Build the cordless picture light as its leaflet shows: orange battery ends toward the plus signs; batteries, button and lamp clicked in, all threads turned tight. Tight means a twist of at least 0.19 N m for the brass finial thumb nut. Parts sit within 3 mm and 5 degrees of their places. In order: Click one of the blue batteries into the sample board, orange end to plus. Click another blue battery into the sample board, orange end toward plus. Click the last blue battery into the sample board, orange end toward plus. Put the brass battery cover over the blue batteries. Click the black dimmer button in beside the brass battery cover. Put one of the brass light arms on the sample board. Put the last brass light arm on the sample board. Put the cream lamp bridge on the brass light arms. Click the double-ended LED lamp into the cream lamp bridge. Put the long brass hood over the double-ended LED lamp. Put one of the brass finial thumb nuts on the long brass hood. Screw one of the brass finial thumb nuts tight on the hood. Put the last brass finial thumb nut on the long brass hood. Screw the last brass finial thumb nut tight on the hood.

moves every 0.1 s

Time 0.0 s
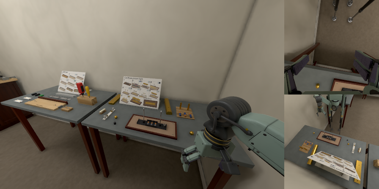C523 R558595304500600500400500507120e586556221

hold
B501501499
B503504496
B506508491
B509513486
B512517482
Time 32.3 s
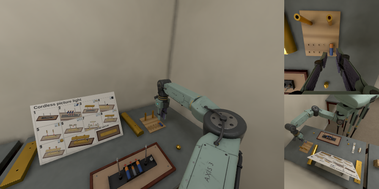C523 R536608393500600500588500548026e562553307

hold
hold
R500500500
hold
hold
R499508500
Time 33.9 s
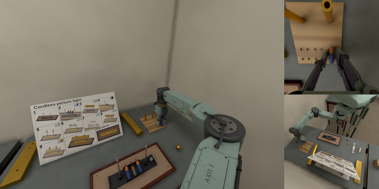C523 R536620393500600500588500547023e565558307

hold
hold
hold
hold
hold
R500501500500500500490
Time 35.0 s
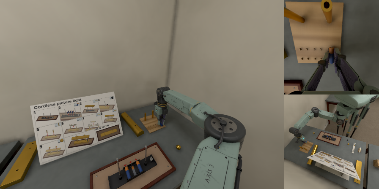C523 R536620393500600500588500547013e565558307

R499487499
R493485492
R485488483
R474492471e511497487
R467493461e513497484
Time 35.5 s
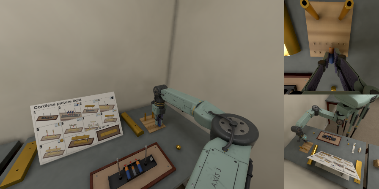C523 R528614384500600501588499547013e567554303

R462494456e512499485
R459494454e511503488
R458494453499501501500e508501491
R459494452e504495492
R459494450e503501496
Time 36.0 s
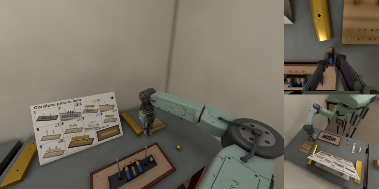C523 R508611360500600501589499546013e572553296

R461494451e502506500
R463494449e501500499
R466493446e499491496
R475493445e500492493
R483495446498501501500e506507495
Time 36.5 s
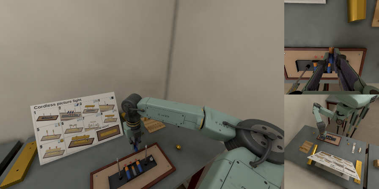C523 R492608333501600501589499546013e573551294

R494496450e511513492
R502497458e512509487
R505502467499500500500
R504509478
R502511489
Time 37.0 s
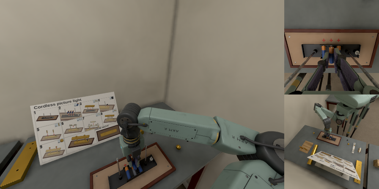C523 R492609315500600500589500545013e578555288

R501510496
R500506499
hold
hold
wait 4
R500501500503500502500
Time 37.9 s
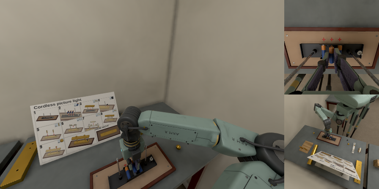C523 R492611314500600500589500545013e579556288

R500502500506500503500
R501503500507500503500
R500503500505500503500
R500504500503500502500
R500505500
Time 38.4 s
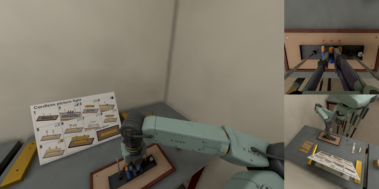C523 R492613314495599509589500546013e582559284

R501506499
R501504499
R501502499
R500501499
R500502499497500498500
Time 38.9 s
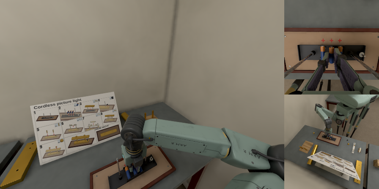C523 R493615314495599509589500546013e582560283

R500503501494500497500
R500505501493500496500
R499505501494500497500
hold
R500501500
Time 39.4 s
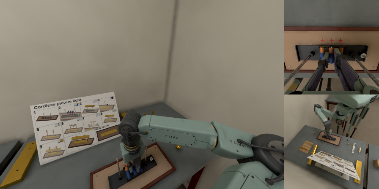C523 R492616314500600500589500545013e579558288

hold
hold
hold
R500501500500500500510
R500501500500500500505
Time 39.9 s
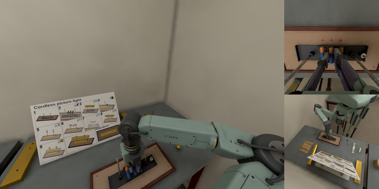C523 R492617314500600500589500545017e579558288

hold
hold
R500498500
R500495500
R500493500
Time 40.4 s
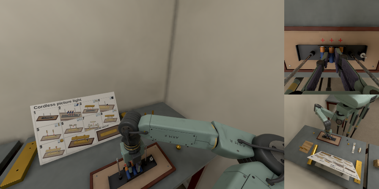C523 R492615314500600500589500545018e579558288

R500493500
hold
R500498500
hold
R500500500500500500488
hold
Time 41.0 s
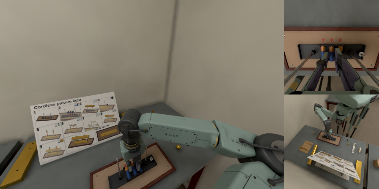C523 R492614314500600500589500545017e579557288

hold
hold
hold
hold
R500501500
R500504500
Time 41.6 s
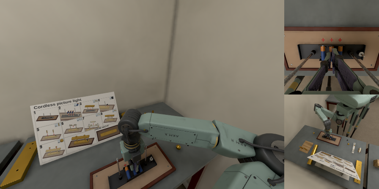C523 R492614314500600500589500545002e579557288

R500506500
R500507500
R500508500
R500510501
R500509501
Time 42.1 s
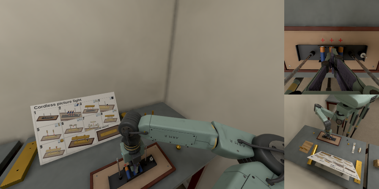C523 R492616315500600500589500545000e579558289

R500506500
hold
R500506500500500500497
hold
hold
hold
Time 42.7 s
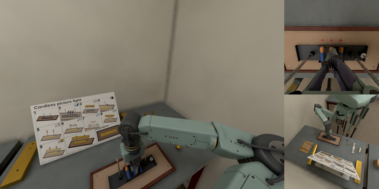C523 R492616315500600500589500545000e579558289

hold
R500498500500500500510
R499489502
R496483509
R491484517
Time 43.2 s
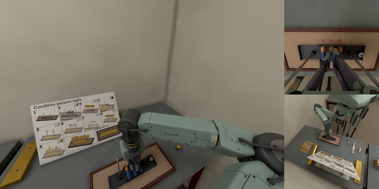C523 R492613316500600500589500545009e578556289

R482491528
R474497533500500500540
R463498523500500500540
R453498505500500500540e463500542
R445497487501499500540e458506545
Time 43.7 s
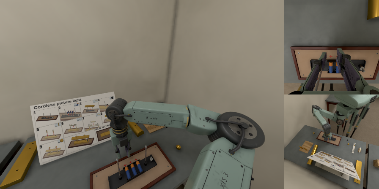C523 R476610326500600499589500545034e564552305

R442498477501499500540e453498539
R440497472500500500532e446498538
R440497471e441499535
R438497471500500501500e436501532
R439498471e433505528
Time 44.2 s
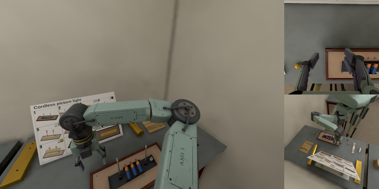C523 R445608313501600500589499546075e535552324

R439497471500499501500e431502520
R440497471e432494510
R440497471e432497505
R440497472e429508503
R437497473e429508498
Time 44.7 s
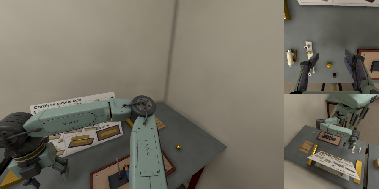C523 R414607298501600500588499547075e498553330

R437497476e434502490
R436497483500499501500
R435497492
R435497507
R439497522
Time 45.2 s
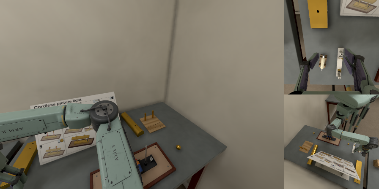C523 R381605290501600499588499547075e465554322

R447497539
R456498550
R464499557
R468499559
R473499554
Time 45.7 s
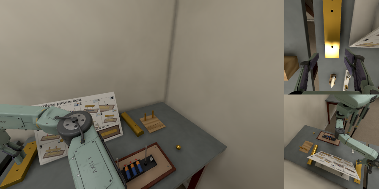C523 R358604314501600498588500547075e447559311

R477500546502499501500
R483507536
R490516525
R495518515
R498515508501500501500
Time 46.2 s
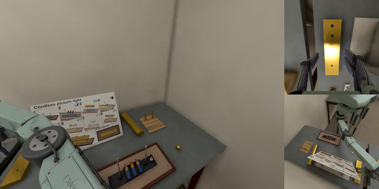C523 R350609329501600499588500548075e434564300

R499508503
hold
hold
hold
hold
R501507500
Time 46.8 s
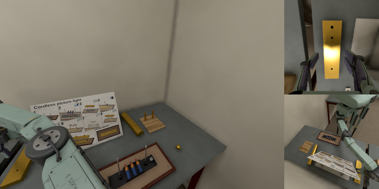C523 R350611329500600500588500548075e435565301

R501515500
R501522501
R500522501
R500517500
R500510500
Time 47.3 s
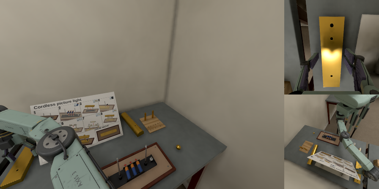C523 R350620329500600500588500548075e437569305

hold
hold
hold
R500500500500500500474
hold
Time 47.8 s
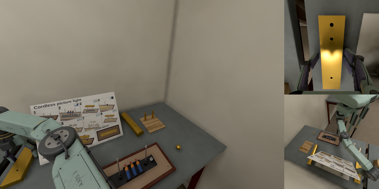C523 R350621329500600500588500548071e437569305

hold
hold
hold
hold
hold
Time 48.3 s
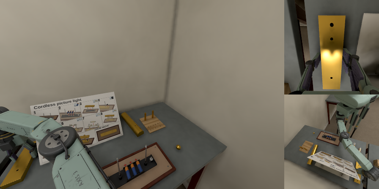C523 R350622329500600500588500548059e437570305

hold
hold
hold
R501492500
R502483498
R508476489
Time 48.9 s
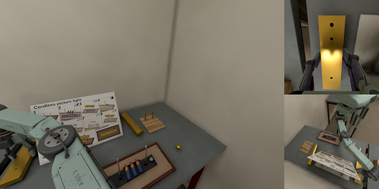C523 R351617329500600500588500548059e437568305

R516474478
R526469467
R533467460
R536465456e535471516
R536464455
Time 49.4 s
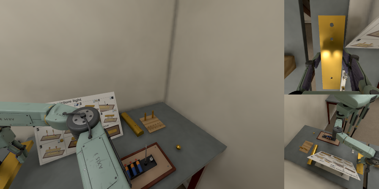C523 R366601310499600501588500548059e454556316

R537464455
R537465456499501499500
R542466460499504499500
R546468466499507499500e529489509
R554470474499511499500e535493512
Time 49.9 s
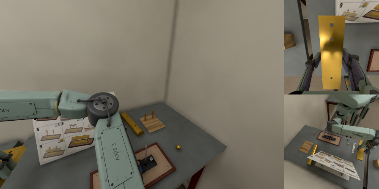C523 R387584291499600501591501542059e469544319

R558475484499515499500
R563480496499520499500
R565485505499524499500e555500514
R564491515498526499500e557510515
R563496522499527499500e563508509
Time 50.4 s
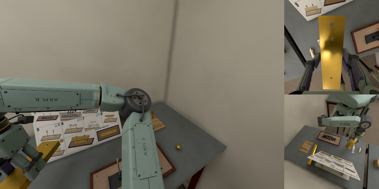C523 R419577292499600500600501505059e496542325

R563498527499528499500e569503501
R562498528499528499500e569504495
R561499529499528499500e568506490
R561500529500529499500e570502481
R562499529500529499500e569501474
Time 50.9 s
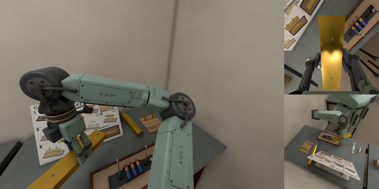C523 R450577306499600500590501456059e532545322

R560499528499528499500e563505471
R561499529499528499500e558510470
R559499529500528499500e552511469
R556499527500526499500e546508467
R550500523500523499500e539496460
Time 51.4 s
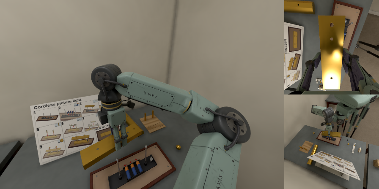C523 R480577321500600499560500420059e560549307

R540504519500518500500e530495464
R529507514501514500500
R516510508501508500500
R506509504
R501506501
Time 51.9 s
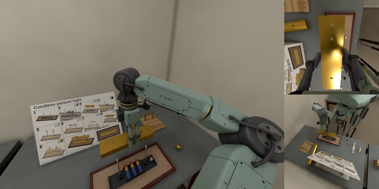C523 R490581326500600500546500411059e570549296

R500502500
hold
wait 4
R503500493
R507500486
R511500480500501499500
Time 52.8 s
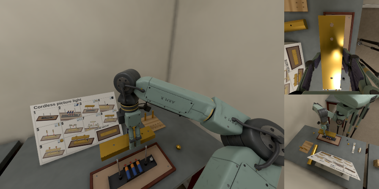C523 R491581323500600500546501411059e572549294

R511501479
R508506484
R505511490e508501488
R503514496e506495486
R501515498e504496489
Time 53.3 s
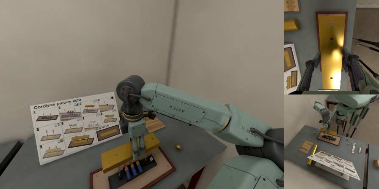C523 R495585316501600500545500411059e576549287

R500512499
R500508500
R500505501
R500504500
R500503500
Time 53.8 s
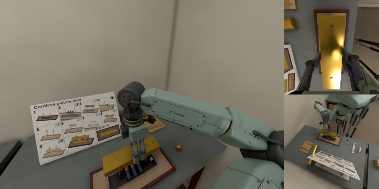C523 R495590316501600500545500411059e577550286

hold
hold
hold
hold
R500507500
R500517500
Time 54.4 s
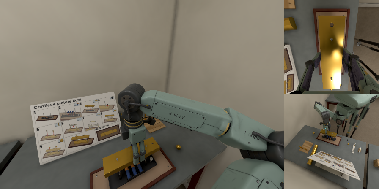C523 R495592316501600500545500411059e577550286

R500527500
R500532500
R500536499e506517503
R500536499e505518504
R500531500
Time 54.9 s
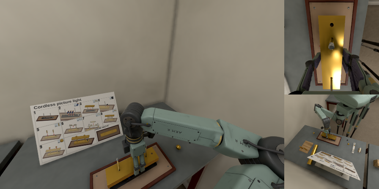C523 R495610316501600500545500411059e580558287

R500524500
R500517500
R500511500
R500508500
R500506500
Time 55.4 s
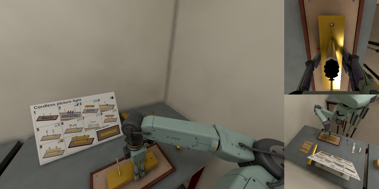C523 R495617316501600500545500411059e581561288

R500503500
R500501500
hold
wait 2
R500500500500500500515
hold
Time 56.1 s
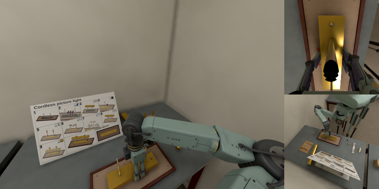C523 R495618316500600500545500411062e581562288

hold
hold
hold
hold
R500496500
R500488500
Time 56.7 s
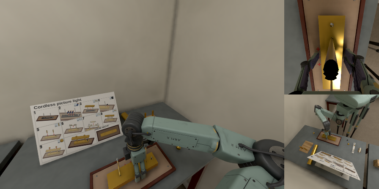C523 R495618316500600500545500411074e581562288

R500474499
R501459498e496484496
R503452493e498483492
R507454486e501485486
R511466476500499500500e506491479
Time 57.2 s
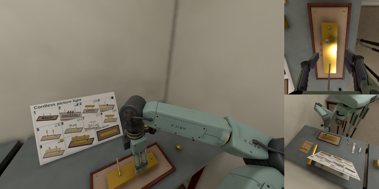C523 R497598313500600501545500411074e580554284

R513480466500498500500e511500475
R504493461499494499460e508501484
R486499462499488499460e498496504
R466501464499481500460
R450501469499476500460
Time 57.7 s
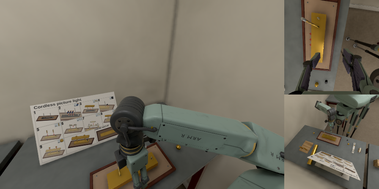C523 R493593295501600501559501419063e580551281

R442501472499473500500
R438501472499472500500e441465553
R438500472498472501500e434468548
R438500471498472501500e428470541
R439502472499472501500e424476535
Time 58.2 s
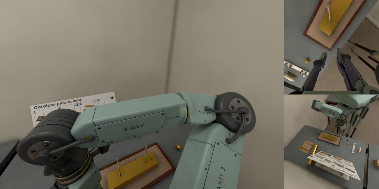C523 R463593281501600500589499455030e549534305

R439506472500472501500e418488537
R448515477500476502500e423508538
R459527481499481502500e431527539
R472535487499487501500e444541538
R485535493500493501500e460545530
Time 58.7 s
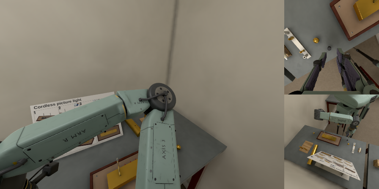C523 R440602270501600500600499492030e512538323

R493530496500497501500e475541523
R498520499e487528514
R500511499e494516507
hold
R500501500
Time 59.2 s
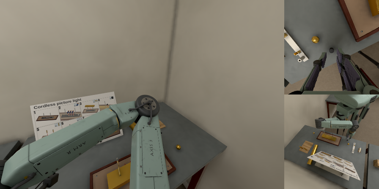C523 R438611269500600500600500494030e504551330

hold
hold
hold
R500508500
R500515501
R500521501
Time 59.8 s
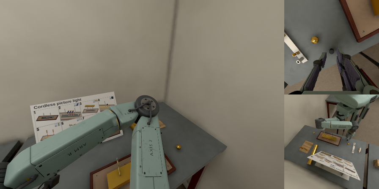C523 R438614269500600500600500494030e504552330

R500520500
R500516500
R500509500
R500504500
hold
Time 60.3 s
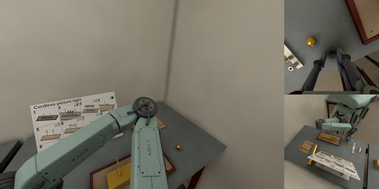C523 R438621269500600500600500494030e503554331

R500500500
R500500500500500500479
hold
hold
hold
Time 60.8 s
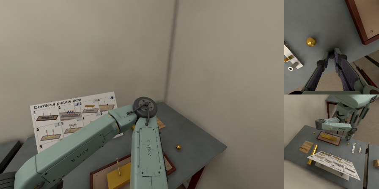C523 R438621269500600500600500494016e503554331

hold
hold
hold
hold
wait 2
R501492500
